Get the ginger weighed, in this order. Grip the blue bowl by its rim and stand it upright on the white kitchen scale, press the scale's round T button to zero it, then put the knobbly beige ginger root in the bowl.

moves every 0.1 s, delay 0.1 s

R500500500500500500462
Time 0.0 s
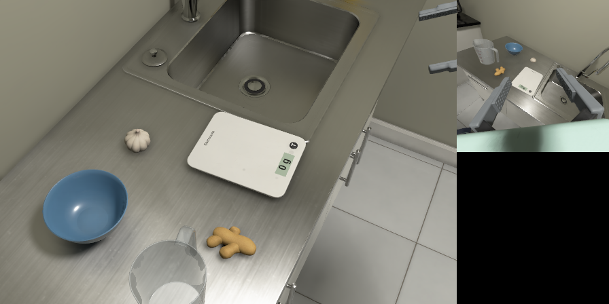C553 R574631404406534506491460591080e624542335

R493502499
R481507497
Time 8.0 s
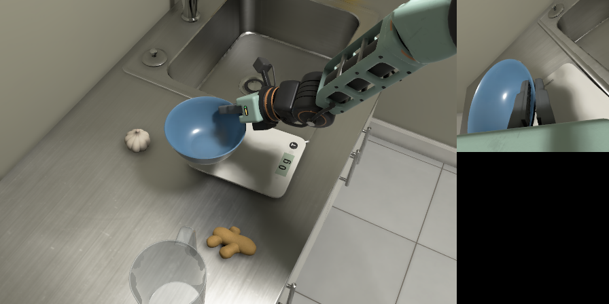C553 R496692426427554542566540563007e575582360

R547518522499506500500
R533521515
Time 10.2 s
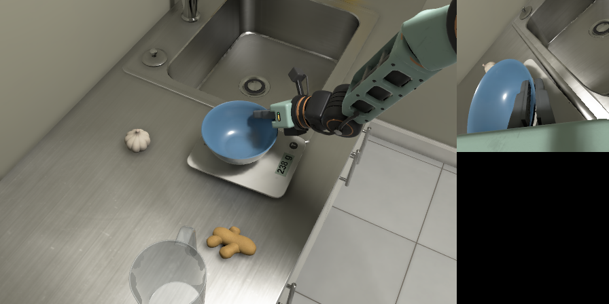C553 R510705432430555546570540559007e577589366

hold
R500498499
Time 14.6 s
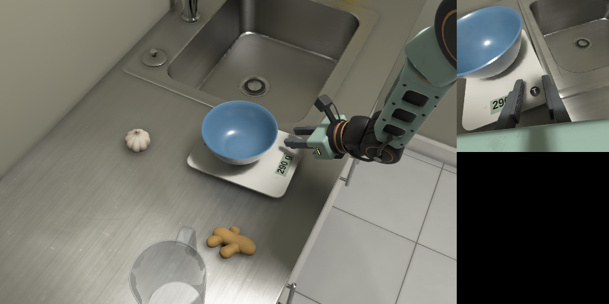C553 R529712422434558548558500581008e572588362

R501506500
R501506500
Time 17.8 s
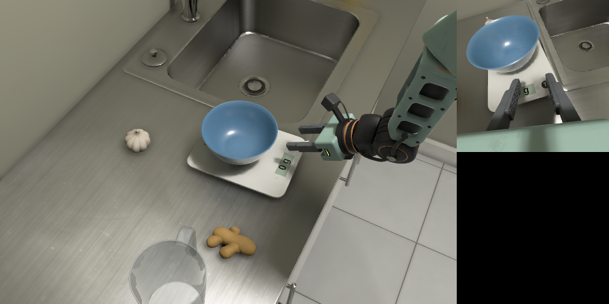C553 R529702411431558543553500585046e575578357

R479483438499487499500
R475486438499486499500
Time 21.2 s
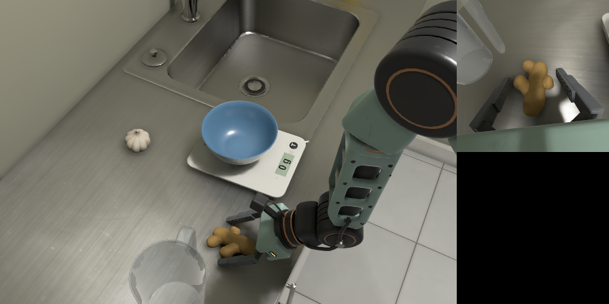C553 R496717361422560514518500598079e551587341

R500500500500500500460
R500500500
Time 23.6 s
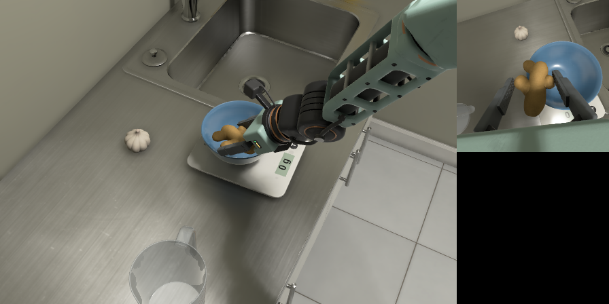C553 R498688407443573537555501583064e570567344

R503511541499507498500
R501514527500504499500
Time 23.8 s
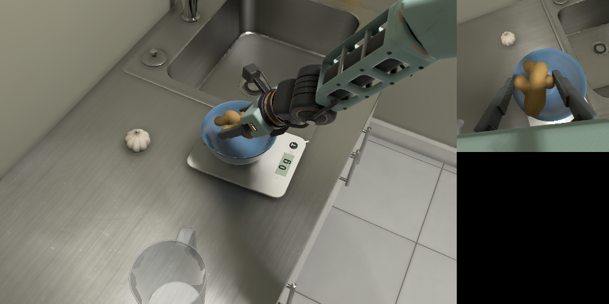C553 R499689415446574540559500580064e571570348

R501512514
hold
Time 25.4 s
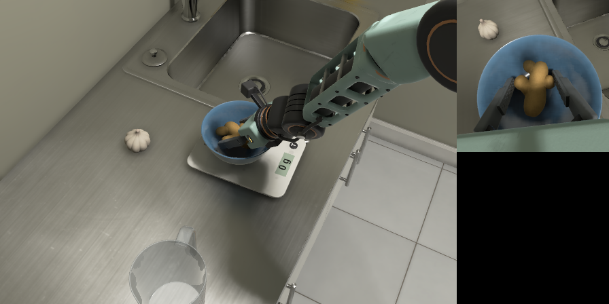C553 R499705418447574541561500580064e563582351

hold
R501499500500500500511
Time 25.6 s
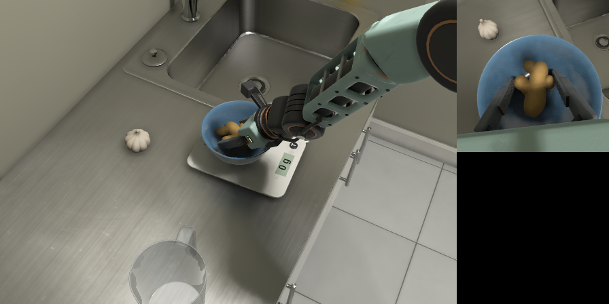C553 R499705418447574541561500580064e563582351

hold
hold
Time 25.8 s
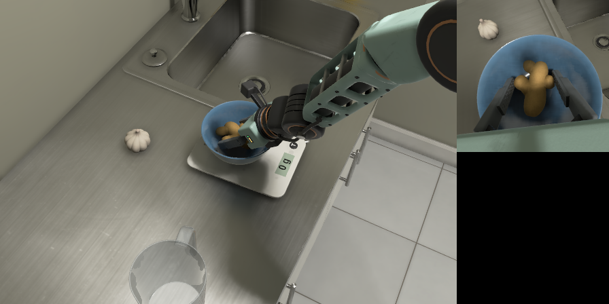C553 R499705418447574541561500580066e563582351

hold
R500500500
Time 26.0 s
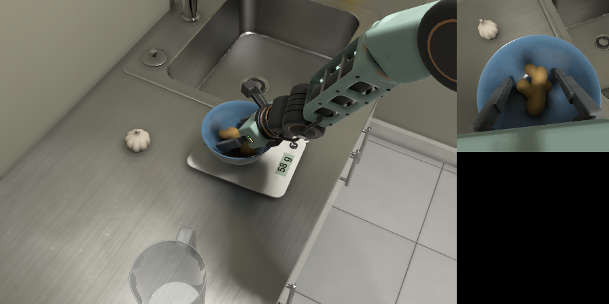C553 R499705418447574541561500580075e563582351

hold
R500495499
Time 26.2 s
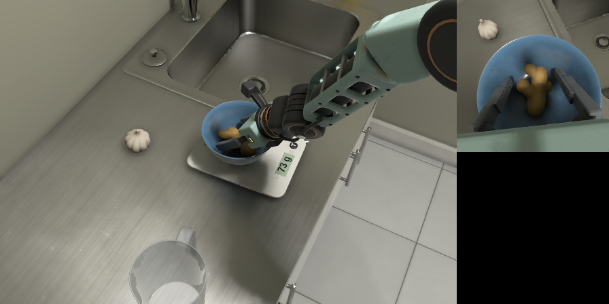C553 R499705418447574541561500580075e563582351

R501485498
R504471496e516477496
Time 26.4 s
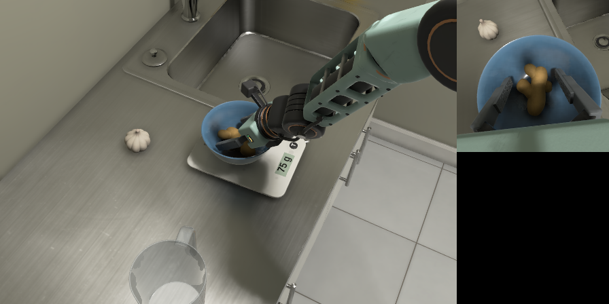C553 R499705418447574541561500580075e563582351

R509456494
R515448489501500502500
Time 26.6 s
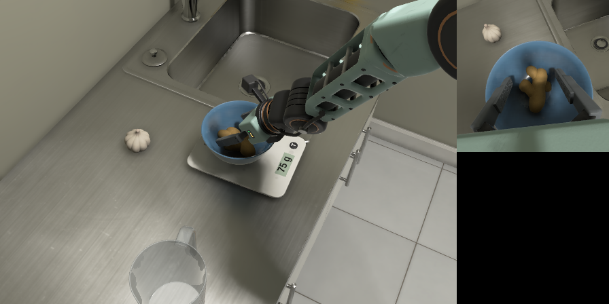C553 R500698418447574541561500579075e567576350

R519445485502500503500
R522451482503500504500
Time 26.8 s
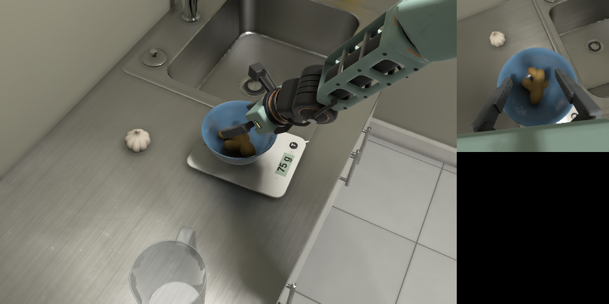C553 R503690416446573542561500579075e570572349

R523457480503500504500
R522467481503500504500
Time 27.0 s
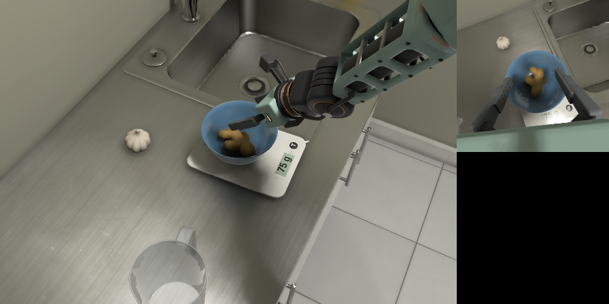C553 R507680412444571543561500579075e575561342

R520476484502500503500
R515485489
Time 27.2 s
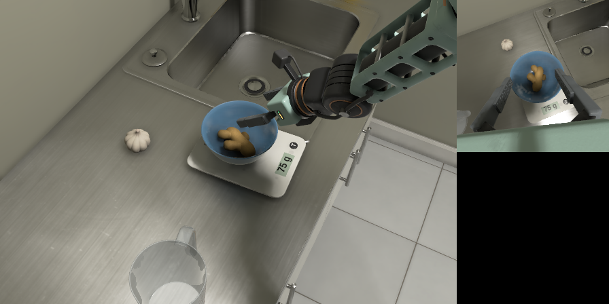C553 R511675409442569544561500579075e577557338

hold
R504497498
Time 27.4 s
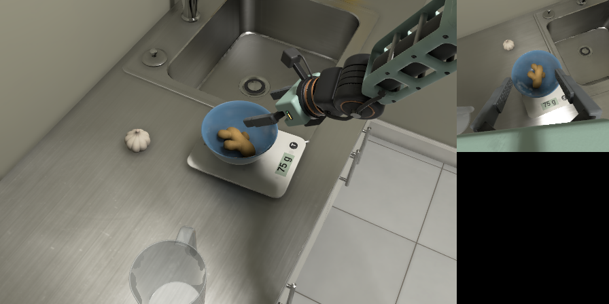C553 R513674408442568545561500579075e578556337

hold
hold
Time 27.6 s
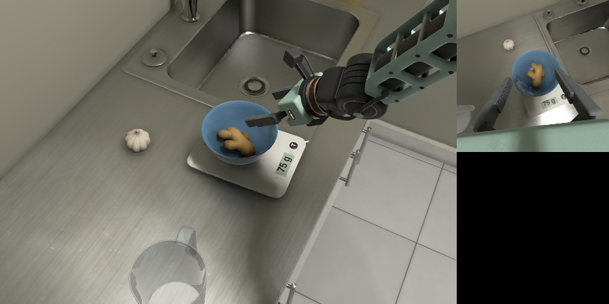C553 R513674408442568544561500579075e579555336

R500499500
hold
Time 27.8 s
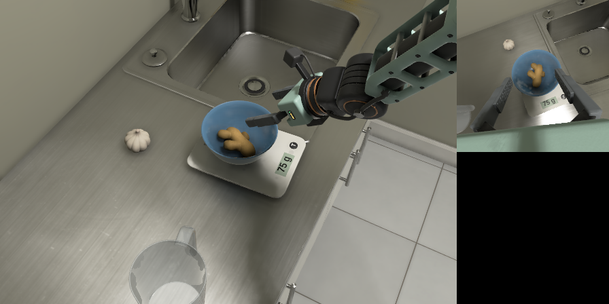C553 R513673408442568544561500579075e579555336

hold
hold
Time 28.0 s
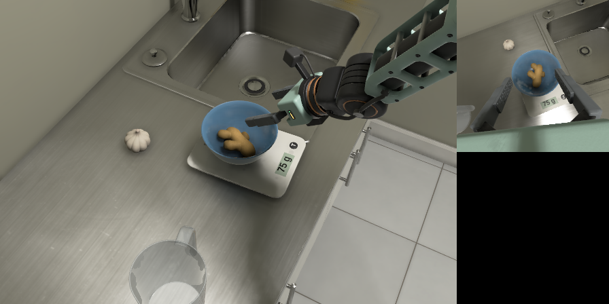C553 R513673408442568544561500579075e579555336

hold
hold
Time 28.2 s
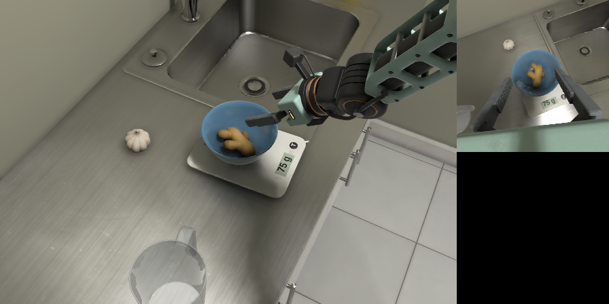C553 R513673408442568544561500579075e579555336

hold
hold
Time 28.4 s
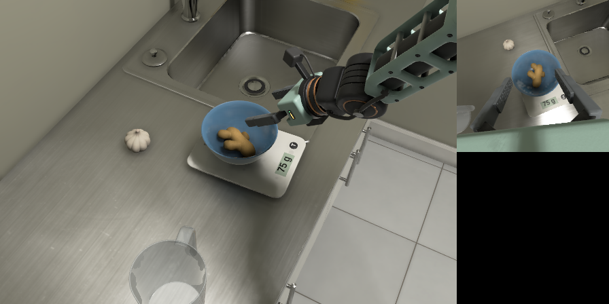C553 R513673408442568544561500579075e579555336

hold
hold
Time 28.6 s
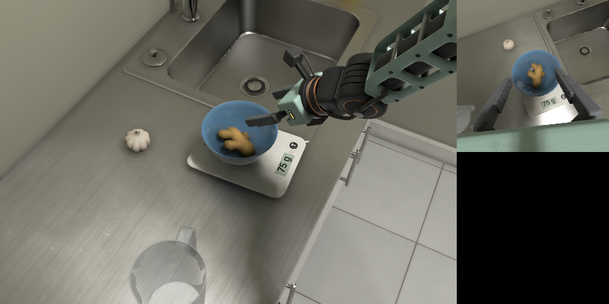C553 R513673408442568544561500579075e579555336

hold
hold
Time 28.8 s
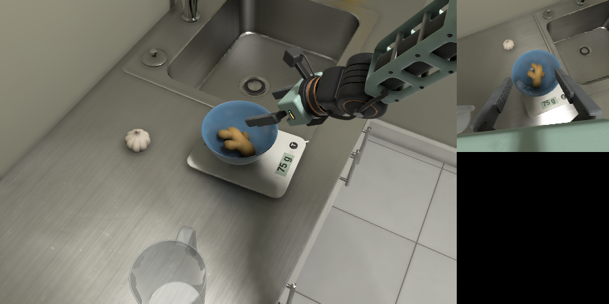C553 R513673408442568544561500579075e579555336

hold
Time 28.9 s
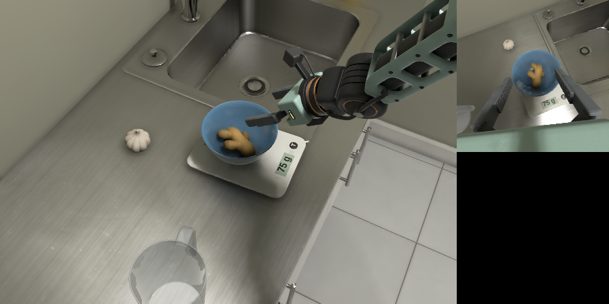C553 R513673408442568544561500579075e579555336

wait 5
R501499499
hold
R500500501
R501499501
hold
hold
hold
R499500498
hold
hold
hold
hold
R500499500
done
